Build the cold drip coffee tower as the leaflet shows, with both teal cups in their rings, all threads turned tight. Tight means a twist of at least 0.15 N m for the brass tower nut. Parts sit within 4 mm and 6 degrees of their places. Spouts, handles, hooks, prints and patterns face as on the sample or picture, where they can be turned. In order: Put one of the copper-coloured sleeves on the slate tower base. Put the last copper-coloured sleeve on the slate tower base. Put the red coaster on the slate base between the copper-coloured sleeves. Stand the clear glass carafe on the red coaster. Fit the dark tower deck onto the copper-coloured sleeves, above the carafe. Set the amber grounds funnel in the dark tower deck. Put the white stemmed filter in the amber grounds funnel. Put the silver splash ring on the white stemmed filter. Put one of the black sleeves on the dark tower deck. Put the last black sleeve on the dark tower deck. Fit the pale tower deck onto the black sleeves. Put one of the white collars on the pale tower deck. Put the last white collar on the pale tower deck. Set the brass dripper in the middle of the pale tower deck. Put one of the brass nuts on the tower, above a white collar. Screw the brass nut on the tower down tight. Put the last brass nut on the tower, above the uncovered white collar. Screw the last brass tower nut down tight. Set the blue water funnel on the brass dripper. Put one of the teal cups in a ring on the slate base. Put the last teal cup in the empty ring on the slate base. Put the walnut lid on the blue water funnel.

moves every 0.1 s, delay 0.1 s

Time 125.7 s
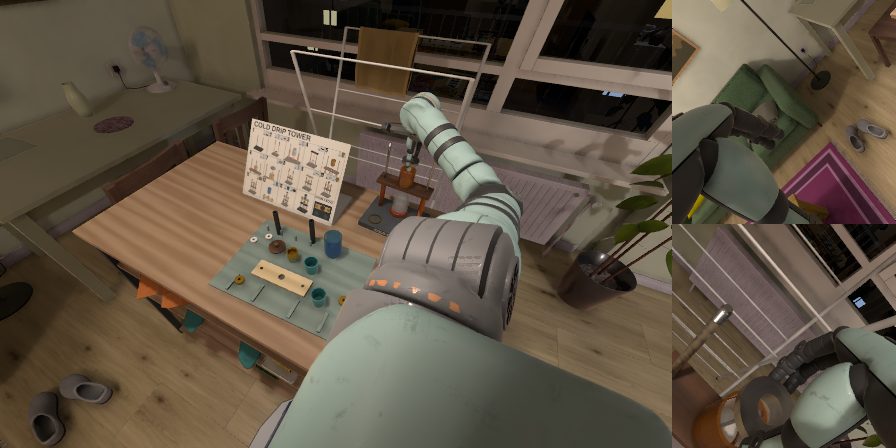C546 R558616432500600500546500589045t512504605i521560605m505561605e569584341 L359545217500600500589500454080t513510603i518411604m503410605e405531142 E437546

R500503499
R500503499
R500503499
R500502499
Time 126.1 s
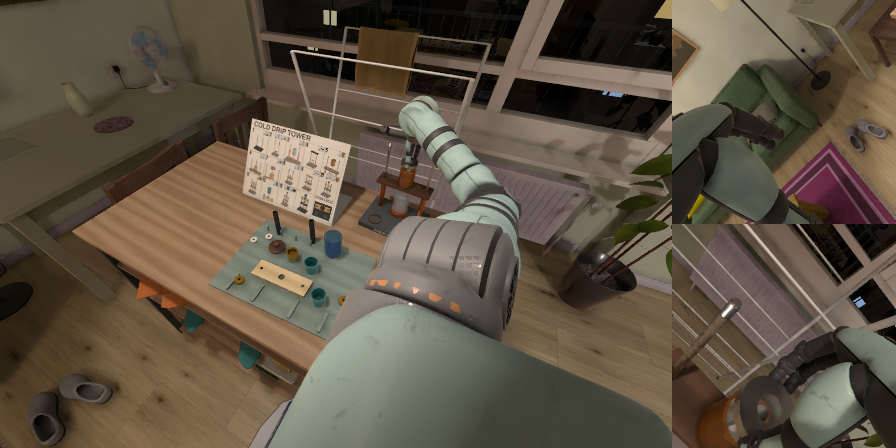C546 R558618432500600500546500589045t513504605i521560605m505561605e569585341 L359545217500600500589500454080t513510603i518411604m503410605e405531142 E437546

R501502499
R501503498
R500503498t500511500
R500502499
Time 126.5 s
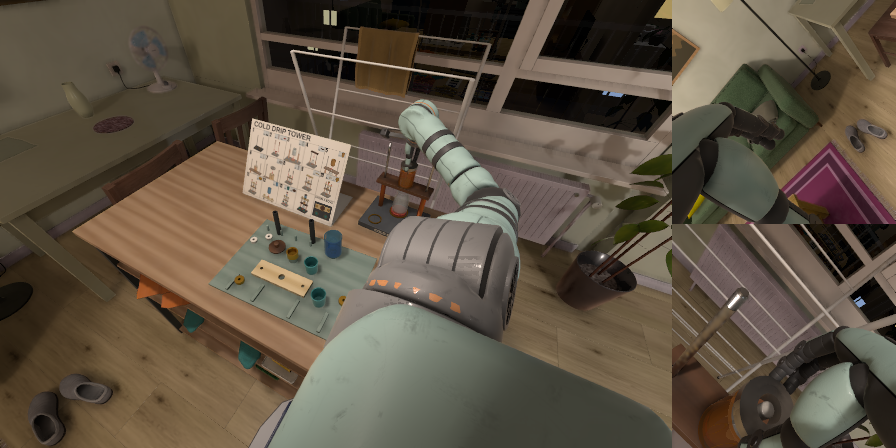C546 R558620432500600500547500589045t513504605i521560605m505561605e569585341 L359545217500600500589500454080t513510603i518411604m503410605e405531142 E437546

R500502499
R500502499
R500502499
R500501499
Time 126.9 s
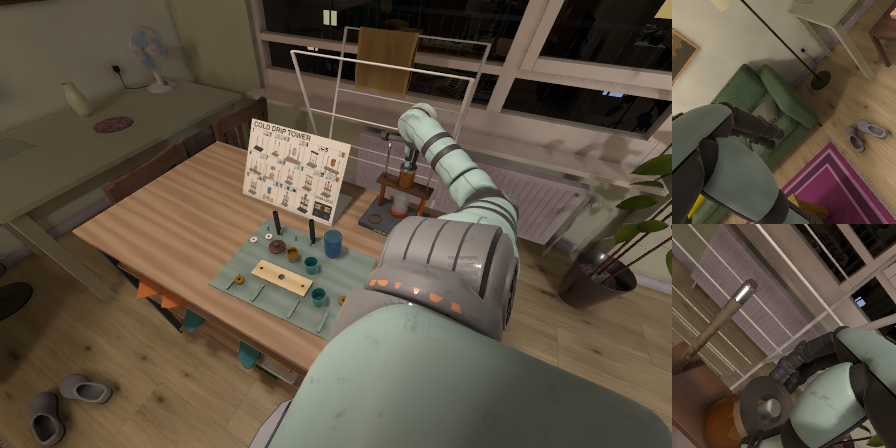C546 R558622432500600500546500589045t513504605i521560605m505561605e569586340 L359545217500600500589500454080t513510603i518411604m503410605e405531142 E437546

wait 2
Rt500508500i499496499m500496499
R500497499t500503500i500499500m500499500
Rt500499500i500501500m500501500
R500496499t500499500i500501500m500501500
Rt500498500i500502500m500502500
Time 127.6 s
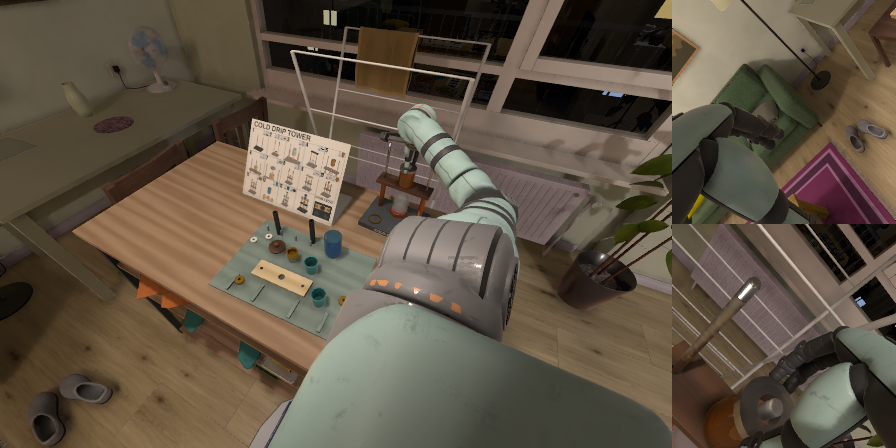C546 R558622432500600500546500589047t513502605i521562606m505562605e568586340 L359545217500600500589500454080t513510603i518411604m503410605e405531142 E437546

R501495498t500498500i500503500m500503500
R500488498t500495500i500507500m500507500
R499480498500499500500t500494500i500514500m500514500
R495467498500498500500t500497500
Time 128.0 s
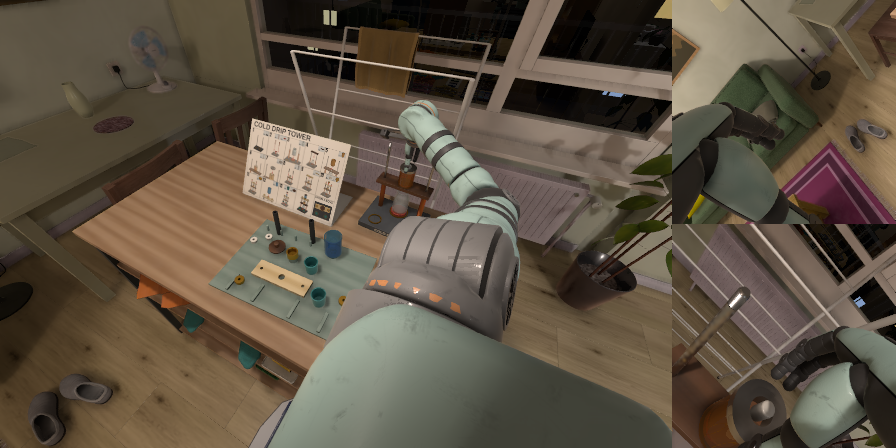C546 R558619432500600500546500589057t513498605i521567606m505567605e569586341 L359545217500600500589500454080t513510603i518411604m503410605e405531142 E437546

R489456497500497500500t500502500i499494500m500495500
R478456494500494500500t500509500i499490500m500488500
R468463491500491500500t500511500i500491500m500488500
R458474489500488500500t500510500i500495500
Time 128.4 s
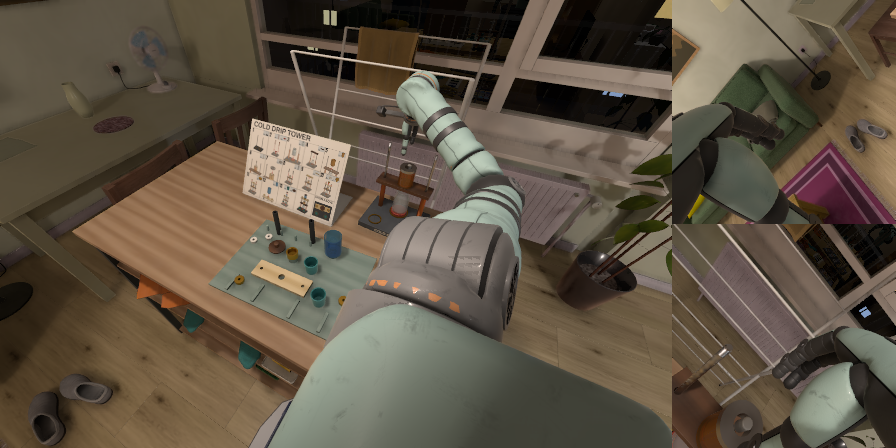C546 R551602431500600500540500592052t513502605i520566606m505566606e569580343 L359545217500600500589500454080t513510603i518411604m503410605e405531142 E437546

R453486488500486500500t500510500i500495500m500496500
R451496488500485500500t500510500
R450504487499485500500t500506500
R451509487499486501500t500502499i500497499m500497499
